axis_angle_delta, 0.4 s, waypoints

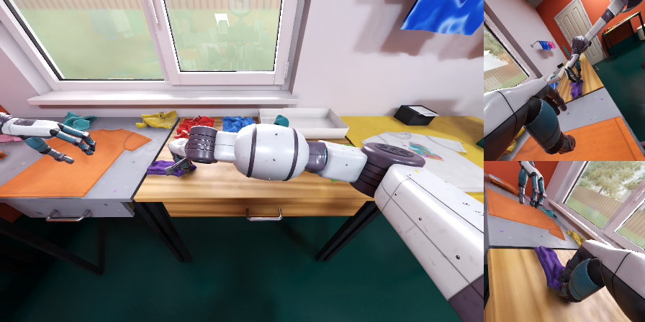R 711 224 790, 19 17 -97, 73 63 26, 0, tips 21 44 154, 30 64 155, 6 63 154. L 708 586 852, 9 -32 -94, -26 91 -34, 60, tips 21 -18 153, 29 -98 155, 5 -98 155. Base. Head 0 42. Camera 266 0 1220, 74 0 -67, 0 -100 0

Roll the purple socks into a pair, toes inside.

right position: 0.4 0.6 1.9; rotation: -0.63 0.63 0.46 13.3; thumb: 0.1 1.8 -0.6; index: -0.1 -1.2 -0.5; middle: 0.0 -0.4 -0.2
left position: 0.0 0.0 0.0; gripper: 6.1; thumb: 0.0 0.0 0.0; index: 0.0 0.0 0.0; middle: 0.0 0.0 0.0
base: 0.0 0.0 0.0
